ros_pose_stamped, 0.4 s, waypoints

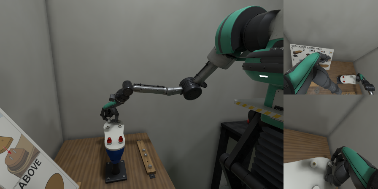R 519 -442 168, -2 0 -100, 80 -61 -1, 13, tips 18 27 106, 18 66 107, 7 43 70, -9 40 61, -21 39 56. L 498 30 646, -4 -73 -68, -93 -22 29, 96, tips 15 12 123, 21 -106 124, 4 -106 125, -13 -107 122, -28 -104 102. Base. Camera 514 262 494, -23 -94 -24, -97 23 2
right_pose: {position: {x: 0.5186, y: -0.4415, z: 0.1680}, orientation: {x: -0.896, y: -0.444, z: 0.008, w: 0.003}}
right_gripper: {position: 0.0125}
right_thumb: {thumb_x: 0.0175, thumb_y: 0.0273, thumb_z: 0.1062}
right_index: {index_x: 0.0177, index_y: 0.0664, index_z: 0.1074}
right_middle: {middle_x: 0.0067, middle_y: 0.0432, middle_z: 0.0696}
right_ring: {ring_x: -0.0094, ring_y: 0.0397, ring_z: 0.0608}
right_little: {little_x: -0.0212, little_y: 0.0394, little_z: 0.0558}
left_pose: {position: {x: 0.4976, y: 0.0305, z: 0.6460}, orientation: {x: 0.753, y: -0.522, z: 0.211, w: 0.340}}
left_gripper: {position: 0.0960}
left_thumb: {thumb_x: 0.0150, thumb_y: 0.0120, thumb_z: 0.1231}
left_index: {index_x: 0.0211, index_y: -0.1056, index_z: 0.1242}
left_middle: {middle_x: 0.0039, middle_y: -0.1062, middle_z: 0.1253}
left_ring: {ring_x: -0.0126, ring_y: -0.1069, ring_z: 0.1215}
left_little: {little_x: -0.0281, little_y: -0.1044, little_z: 0.1022}
base: {forward: 0.0000, left: 0.0000, turn_left: 0.000}

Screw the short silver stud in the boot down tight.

right_pose: {position: {x: 0.5201, y: -0.4439, z: 0.1680}, orientation: {x: -0.696, y: -0.718, z: 0.002, w: 0.003}}
right_gripper: {position: 0.0071}
right_thumb: {thumb_x: 0.0175, thumb_y: 0.0318, thumb_z: 0.1057}
right_index: {index_x: 0.0177, index_y: 0.0619, index_z: 0.1069}
right_middle: {middle_x: 0.0062, middle_y: 0.0432, middle_z: 0.0732}
right_ring: {ring_x: -0.0104, ring_y: 0.0404, ring_z: 0.0651}
right_little: {little_x: -0.0212, little_y: 0.0390, little_z: 0.0592}
left_pose: {position: {x: 0.4987, y: 0.0298, z: 0.6455}, orientation: {x: 0.754, y: -0.521, z: 0.210, w: 0.340}}
base: {forward: 0.0004, left: -0.0001, turn_left: 0.000}
